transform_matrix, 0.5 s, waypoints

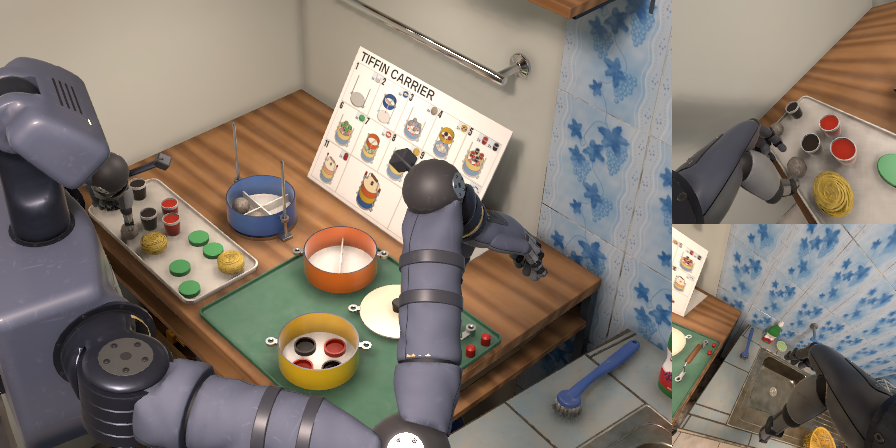R 568 -228 393, 0 0 -100, 100 0 0, 96, tips 15 -12 123, 21 106 124, 4 106 125, -13 107 122, -28 104 102. L 285 557 59, 9 3 -100, -10 -99 -4, 25, tips 15 -19 124, 15 -75 125, 7 -44 74, -10 -40 66, -21 -39 59. Base. Camera -93 -1064 1332, 36 69 -63, 88 -47 -1
right matrix: 0.000 1.000 0.000 0.568 1.000 0.000 0.000 -0.228 0.000 0.000 -1.000 0.393; gripper: 0.096; thumb: 0.015 -0.012 0.123; index: 0.021 0.106 0.124; middle: 0.004 0.106 0.125; ring: -0.013 0.107 0.122; little: -0.028 0.104 0.102
left matrix: 0.991 -0.099 0.093 0.285 -0.101 -0.994 0.026 0.557 0.090 -0.035 -0.995 0.059; gripper: 0.025; thumb: 0.015 -0.019 0.124; index: 0.015 -0.075 0.125; middle: 0.007 -0.044 0.074; ring: -0.010 -0.040 0.066; little: -0.021 -0.039 0.059
base: 0.000 0.000 0.000

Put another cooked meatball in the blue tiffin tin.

right matrix: 0.000 1.000 0.000 0.569 1.000 0.000 0.000 -0.228 0.000 0.000 -1.000 0.392
left matrix: 0.991 -0.099 0.091 0.286 -0.102 -0.994 0.027 0.556 0.088 -0.036 -0.996 0.027; gripper: 0.027; thumb: 0.015 -0.018 0.124; index: 0.015 -0.077 0.125
